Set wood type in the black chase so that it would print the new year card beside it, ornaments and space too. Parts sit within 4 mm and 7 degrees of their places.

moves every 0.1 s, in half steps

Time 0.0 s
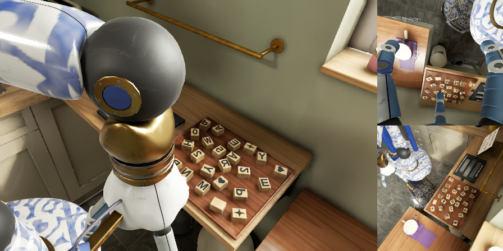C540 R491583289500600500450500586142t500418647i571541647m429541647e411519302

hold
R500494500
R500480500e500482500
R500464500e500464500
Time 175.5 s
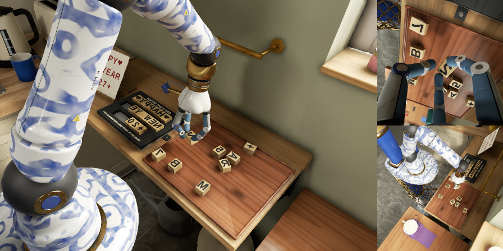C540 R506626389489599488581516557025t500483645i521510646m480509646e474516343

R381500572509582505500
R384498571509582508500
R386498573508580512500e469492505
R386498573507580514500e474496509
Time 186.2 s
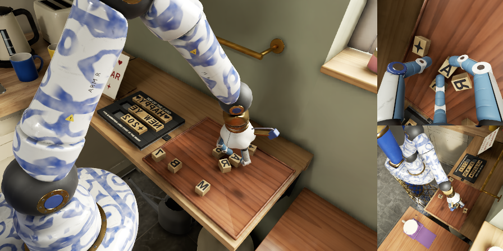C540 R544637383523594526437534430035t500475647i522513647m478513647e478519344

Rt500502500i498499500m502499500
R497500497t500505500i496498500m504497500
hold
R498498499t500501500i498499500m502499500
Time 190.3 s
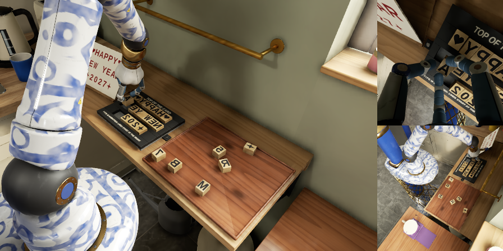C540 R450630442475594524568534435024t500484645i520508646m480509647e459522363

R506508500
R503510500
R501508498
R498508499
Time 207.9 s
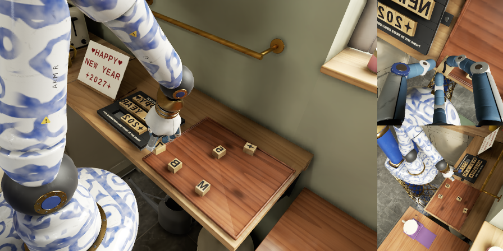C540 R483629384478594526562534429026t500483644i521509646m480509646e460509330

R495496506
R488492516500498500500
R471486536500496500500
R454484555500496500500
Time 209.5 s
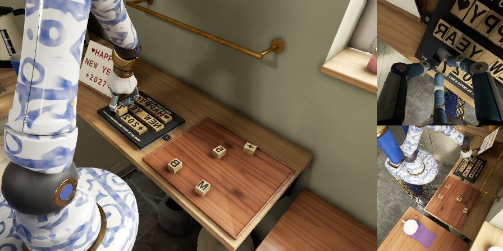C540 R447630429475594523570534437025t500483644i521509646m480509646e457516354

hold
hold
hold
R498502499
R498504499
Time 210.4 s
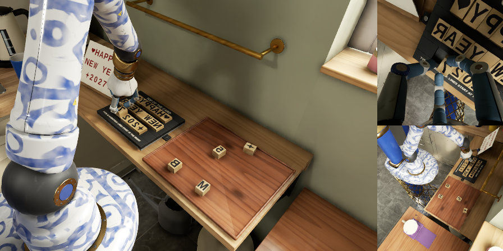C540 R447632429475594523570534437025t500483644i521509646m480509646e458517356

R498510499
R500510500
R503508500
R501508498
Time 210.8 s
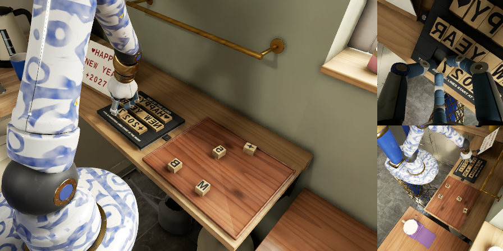C540 R447634428475594523570534437025t500483644i521509646m480509646e458518357

R501510498
R501510498
R501510498
R503508497
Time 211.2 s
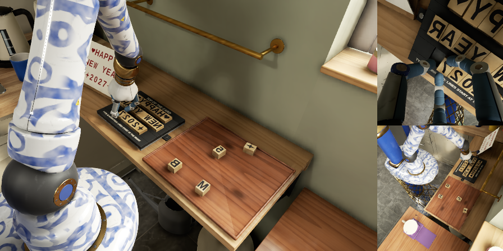C540 R447637428475594523570534437025t500483644i521509646m480509646e459519358

hold
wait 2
Rt500499501i494500498m506499498
R500498500t500495501i498502499m502502499
R500496500t500490502i503505500m496505500
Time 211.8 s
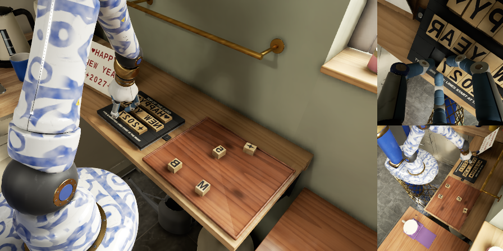C540 R447637428475594523570534437028t500479645i521510646m480509646e459519358

R500494500t500490501i504506500m494506500
R500490500t500493501i505505501m494505501
R500486500500502500500t500497500i502502500m497502500
R500478500t500496500i504502500m497502500
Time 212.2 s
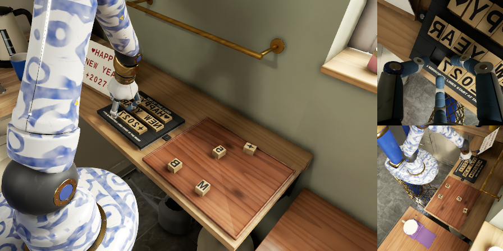C540 R447634428475594523569534436042t500471646i525515646m475514647e459518357

R506470500498502499500i503501500
R524468494498508499500
R546472487496516499500m499501500
R578482478494528498500
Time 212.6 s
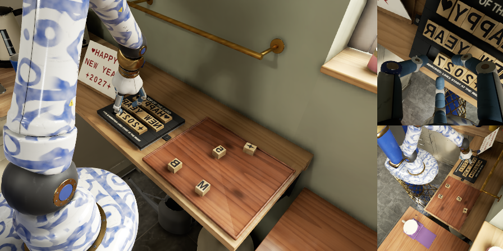C540 R454628426477595524564533430048t500468646i528516646m472516647e457515352

R604490472494538498500e517492475
R620496467494544498500e521494479
R624500465494546498500e520498486
R621500465495546496500e519500490
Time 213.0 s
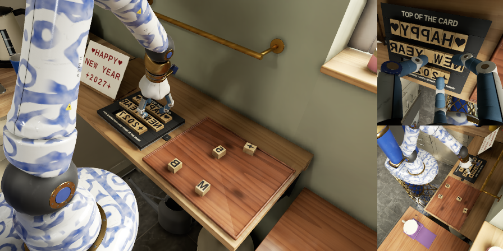C540 R479628419487596526539529413048t500468646i528516646m472516647e461514348

R624500465495546496500
R625500463497546495500
R625502463498546496500
R626500462500546497500
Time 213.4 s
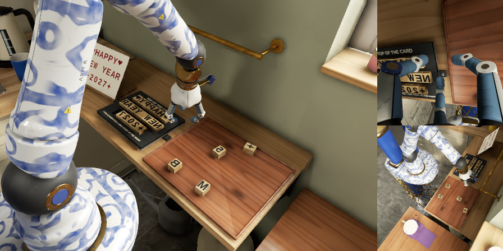C540 R505628412497596527509527404048t500468646i528516646m472516647e466515347

R626500462503546497500
R625500461503548497500
R625500461503546497500
R625504461505546497500
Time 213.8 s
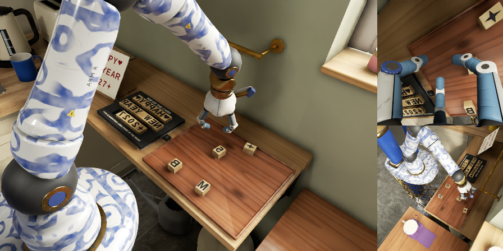C540 R532628403507596528477529407048t500468646i528516646m472516647e473518348

R623510459507546495500
R610514463505542497500
R592518471507534498500
R561516482504522498500
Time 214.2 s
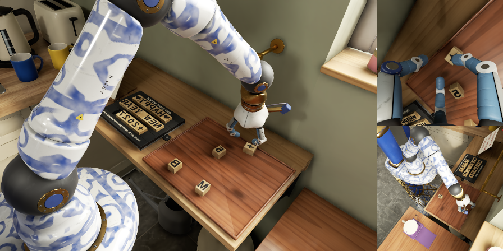C540 R553631396516594529453533418048t500468646i528516646m472516647e483523349

R530512490503512497500
R510506498
R503502500
hold
hold
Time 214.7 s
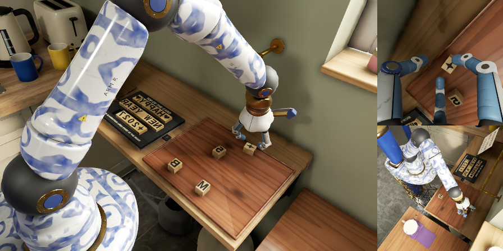C540 R556632395518594529451534420048t500468646i528516646m472516647e485525350

hold
hold
R500506497
R500514497
R501522498
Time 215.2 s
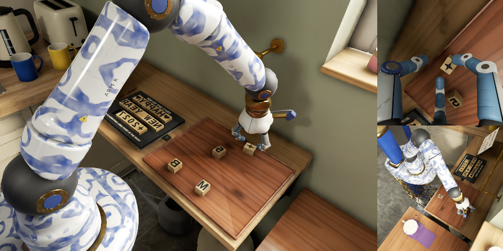C540 R556634395518594529451534420048t500468646i528516646m472516647e486526350

R500524500
R498516499
R500508497t500502500i498499500m502499500
Rt500508500i493496500m507496500
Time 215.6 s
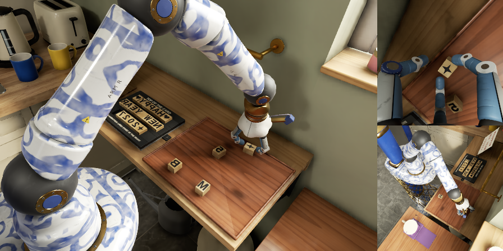C540 R556637395518594529451534420046t500469646i527515646m473515647e487527350

Rt500511500i490495500m510494500
R498498499t500501499i498499499m503498499
R497498497t500503498i494497497m506497497
Rt500505498i492496497m508496497
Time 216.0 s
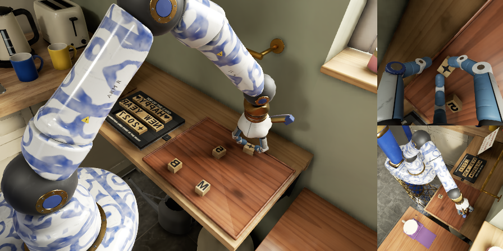C540 R555637395518594529451534420032t500476645i521511645m479511645e487527350

R498500499
R498498499t500504500
R500492500
R501482498
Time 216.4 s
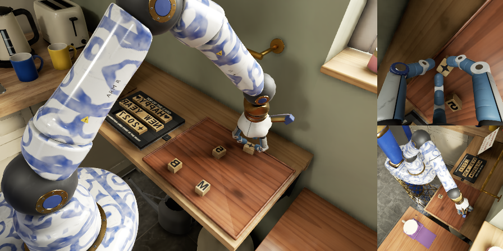C540 R555636395518594529451534420027t500481645i521509646m479509646e487526350

R501472498
R500466500e491488486
R499468502e491488486
R500480500e494494495
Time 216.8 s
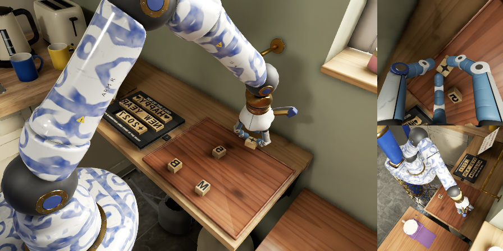C540 R555630394518594529451534420026t500481645i521509646m479509646e484524348

hold
R500498500
hold
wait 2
R499500502500498500500
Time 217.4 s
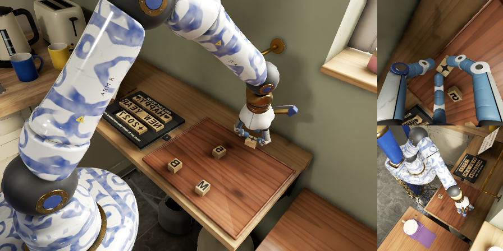C540 R555629394518594529451534420026t500481645i521509646m479509646e484524348

R492496503500496500500
R481492507499492502500
R453486517496484502500
R422484528494474500500
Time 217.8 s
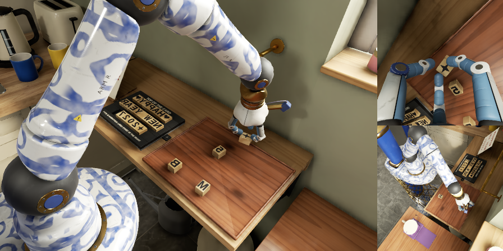C540 R549627397515595529458533415026t500481645i521509646m479509646e482522347

R398486538494464500500
R384490542493458502500
R377494544493456502500
R375498545495456503500
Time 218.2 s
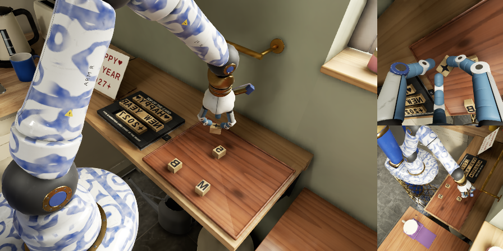C540 R524626406507596528485529405026t500481645i521509646m479509646e472517347

R377500544496456505500
R378500542497456503500
R377498541497456503500
R375498542500456503500
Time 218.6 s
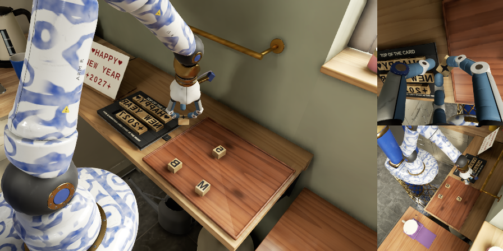C540 R498626415497596526515526405026t500481645i521509646m479509646e464514347

R377500541502456504500
R379498540502456504500
R377498541502456504500
R377498541505456504500
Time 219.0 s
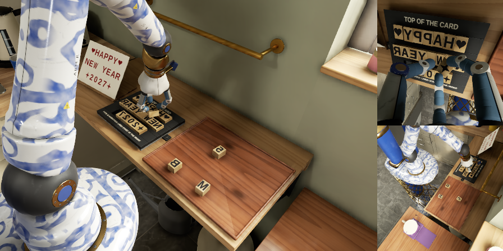C540 R472626423487596524543528414026t500481645i521509646m479509646e459514349

R378502539506458505500
R381508539506458505500
R393514534506462505500
R411516528507468504500
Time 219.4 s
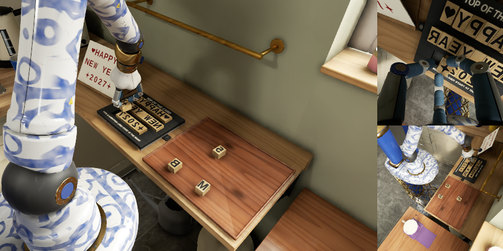C540 R451627430478595523563532429026t500481645i521509646m479509646e455516354

R442514518506480502500
R470510511503490503500
R489506504
hold
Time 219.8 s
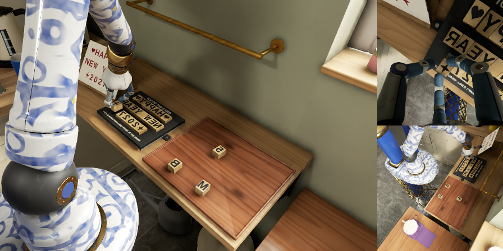C540 R442630433475594523570534437026t500481645i521509646m479509646e455517357

hold
hold
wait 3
R501504498
R503508500
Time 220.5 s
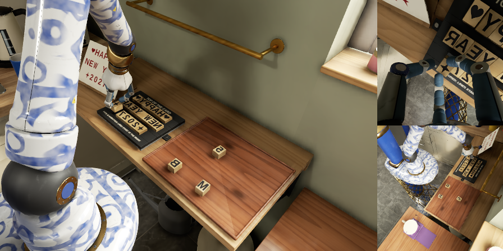C540 R442630433475594523569534437026t500481645i521509646m479509646e455518357

R503510500
R500508500
R498508499
R500510500
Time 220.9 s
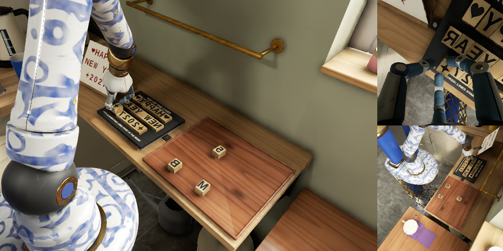C540 R442632433475594523569534437026t500481645i521509646m479509646e456518358

R500510500
R500510500
R500510500
R500510500
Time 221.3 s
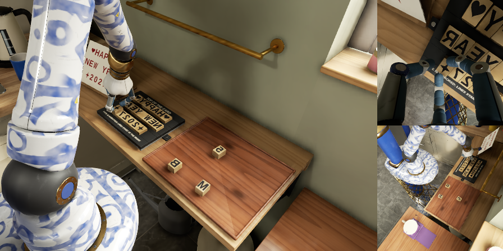C540 R442635433474594523569534437026t500481645i521509646m479509646e456519360

R500508500
R500508500e510504504
R500510500
R500510500
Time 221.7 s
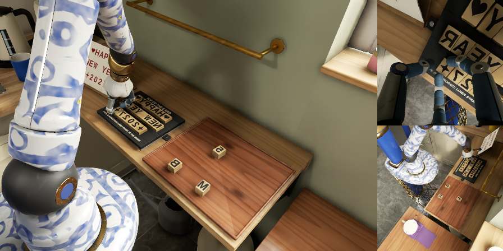C540 R442637433475594523569534437026t500481645i521509646m479509646e458520361

hold
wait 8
Ri494499498m507499498
R500498500t500496501i497501499m503501499
R500496500t500492501i502504500m498504500
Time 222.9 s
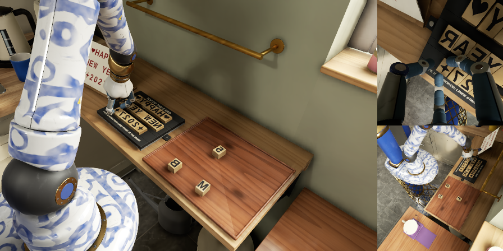C540 R442637433475594523569534437028t500479645i521510646m479509646e458520361

R500494500t500490502i505505501m495506501
R500488500t500493501i505505501m494505501
R501482498i504503501m496503501
R501470498m499501500
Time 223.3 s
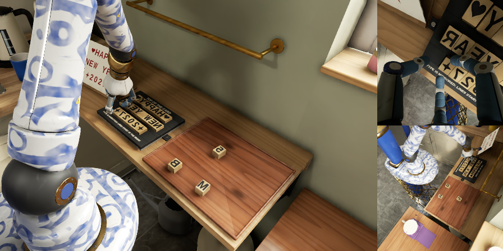C540 R442634433475594523569534437043t500471647i525515647m474515647e457519360

R504458498t500497500i502501500m498501500
R518446497t500492500i507504500m493504500
R538438493t500487500i511506500m489507500
R560432489t500484500i514508500m486508500
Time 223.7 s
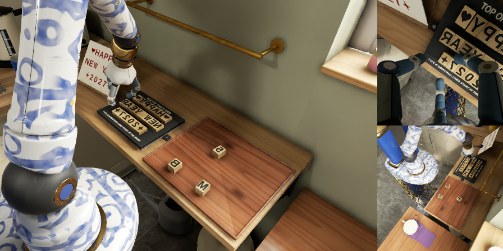C540 R448622432475594523569534437062t500460647i533519647m467519647e456516354

R580426485t500483500i516509500m485509500
R592426483t500483500i516509500m484509500
R595428482t500488500i512507500
R595434482
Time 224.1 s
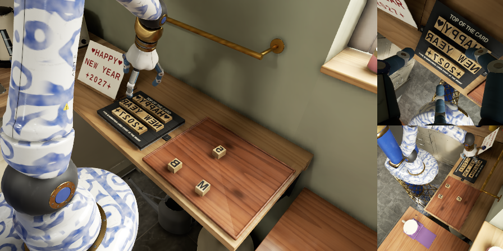C540 R466607428475594523569535437100t500442647i550529647m450529647e458512345

R594440481
R584450483
R570460487
R548476491
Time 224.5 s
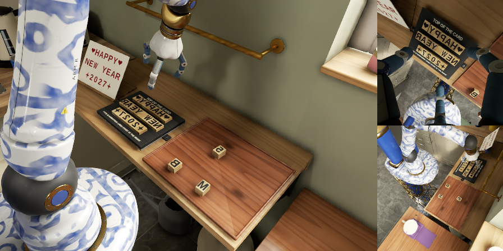C540 R483597424475594523569534437103t500440647i552530647m449529647e461512343

R525488496
R508496499
R503498500
hold
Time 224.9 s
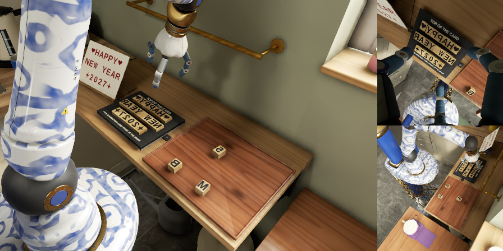C540 R485596424475594523569534437103t500440647i552530647m449529647e462512343

hold
hold
hold
hold
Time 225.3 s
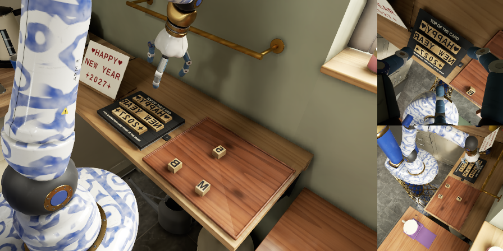C540 R485596424475594523569534436103t500440647i552530647m449529647e462512343

hold
hold
hold
hold
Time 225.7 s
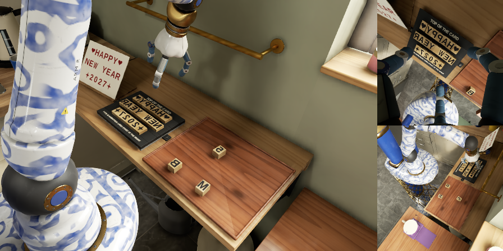C540 R485596424475594523569534436103t500440647i552530647m449529647e462512343

done
